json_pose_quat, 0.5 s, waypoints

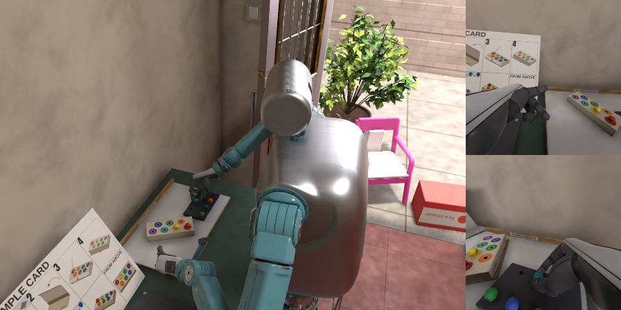R 456 -247 35, 5 64 -76, 100 -8 0, 4, tips 16 32 125, 16 57 126, 6 44 73. L 392 122 104, 17 -68 -71, -97 -24 0, 0, tips 52 -87 90, 16 -56 126, 6 -44 74. Base. Camera -14 894 1117, 22 -79 -58, -96 -28 1
{"right": {"position": [0.456, -0.247, 0.035], "rotation": [0.232, -0.691, -0.637, -0.253], "gripper": 0.004, "thumb": [0.016, 0.032, 0.125], "index": [0.016, 0.057, 0.126], "middle": [0.006, 0.044, 0.073]}, "left": {"position": [0.392, 0.122, 0.104], "rotation": [0.236, 0.728, -0.569, 0.300], "gripper": 0.000, "thumb": [0.052, -0.087, 0.090], "index": [0.016, -0.056, 0.126], "middle": [0.006, -0.044, 0.074]}, "base": [0.000, 0.000, 0.000]}

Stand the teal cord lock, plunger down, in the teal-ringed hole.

{"right": {"position": [0.457, -0.244, 0.049], "rotation": [0.232, -0.698, -0.630, -0.251], "gripper": 0.000, "thumb": [0.015, 0.038, 0.123], "index": [0.017, 0.051, 0.124], "middle": [0.007, 0.044, 0.067]}, "left": {"thumb": [0.031, -0.044, 0.079], "index": [0.011, -0.053, 0.125], "middle": [0.006, -0.044, 0.075]}}
